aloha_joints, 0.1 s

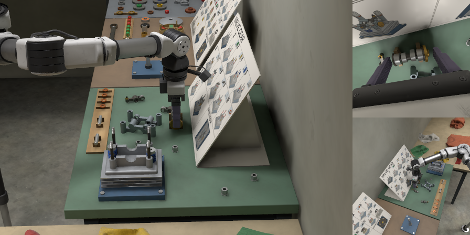R joints 57 105 -99 97 -76 80 37, 764 -84 36, 0 -1 -100, 1 -100 1, 90. Torso joints 584. Base. Camera 749 -1532 890, 1 86 -51, 100 -2 -1
[0.988, 1.841, -1.728, 1.686, -1.321, 1.392, 0.641, 0.81, 0.584, 0.000, 0.000, 0.000]

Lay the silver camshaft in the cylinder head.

[0.988, 1.834, -1.737, 1.693, -1.330, 1.381, 0.647, 0.81, 0.584, 0.000, 0.000, 0.000]
